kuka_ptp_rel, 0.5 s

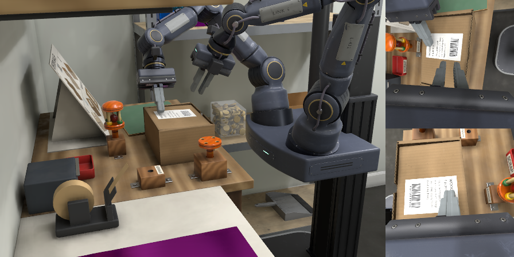R joints -8 41 20 79 4 53 -71, 526 59 120, 3 62 -79, 100 1 4, 0. L joints -46 1 -28 110 -6 49 -77, 427 118 186, 37 -34 -87, -92 -1 -39, 14. Torso joints 463. Base. Camera 747 1219 479, -25 -91 -34, -96 27 -3

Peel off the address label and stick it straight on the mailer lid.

R: PTP_REL {A1 -0.89, A2 -6.87, A3 1.36, A4 11.36, A5 1.46, A6 -5.13, A7 2.66}
R: GRIP(28.0)
L: PTP_REL {A1 13.63, A2 14.18, A3 -10.06, A4 -23.20, A5 15.00, A6 29.19, A7 -20.38}
L: GRIP(60.1)
